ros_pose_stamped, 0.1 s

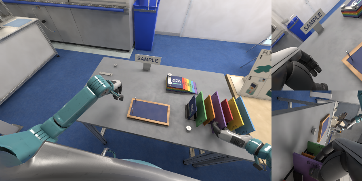R 401 -359 64, 83 0 -56, 0 100 0, 0, tips 16 39 123, 20 54 123, 5 54 125. L 447 196 110, 0 0 -100, -100 1 0, 29, tips 15 -25 125, 21 -69 125, 4 -69 126. Base. Camera 105 16 636, 60 13 -79, 21 -98 0
right_pose: {position: {x: 0.4008, y: -0.3589, z: 0.0639}, orientation: {x: 0.000, y: 0.882, z: 0.000, w: 0.471}}
right_gripper: {position: 0.0005}
right_thumb: {thumb_x: 0.0156, thumb_y: 0.0386, thumb_z: 0.1225}
right_index: {index_x: 0.0203, index_y: 0.0542, index_z: 0.1230}
right_middle: {middle_x: 0.0047, middle_y: 0.0539, middle_z: 0.1247}
left_pose: {position: {x: 0.4471, y: 0.1962, z: 0.1101}, orientation: {x: 0.704, y: -0.710, z: -0.001, w: 0.000}}
left_gripper: {position: 0.0294}
left_thumb: {thumb_x: 0.0153, thumb_y: -0.0246, thumb_z: 0.1247}
left_index: {index_x: 0.0210, index_y: -0.0687, index_z: 0.1250}
left_middle: {middle_x: 0.0043, middle_y: -0.0692, middle_z: 0.1258}
base: {forward: 0.0000, left: 0.0000, turn_left: 0.000}

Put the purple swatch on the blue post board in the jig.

right_pose: {position: {x: 0.4012, y: -0.3587, z: 0.0741}, orientation: {x: -0.001, y: 0.894, z: -0.001, w: 0.447}}
right_gripper: {position: 0.0000}
right_thumb: {thumb_x: 0.0177, thumb_y: 0.0580, thumb_z: 0.1146}
right_index: {index_x: 0.0200, index_y: 0.0442, index_z: 0.1185}
right_middle: {middle_x: 0.0047, middle_y: 0.0429, middle_z: 0.1198}
left_pose: {position: {x: 0.4470, y: 0.1964, z: 0.1103}, orientation: {x: 0.704, y: -0.710, z: -0.001, w: 0.000}}
left_thumb: {thumb_x: 0.0154, thumb_y: -0.0238, thumb_z: 0.1239}
left_index: {index_x: 0.0210, index_y: -0.0689, index_z: 0.1250}
left_middle: {middle_x: 0.0043, middle_y: -0.0691, middle_z: 0.1258}
base: {forward: -0.0001, left: -0.0002, turn_left: 0.000}
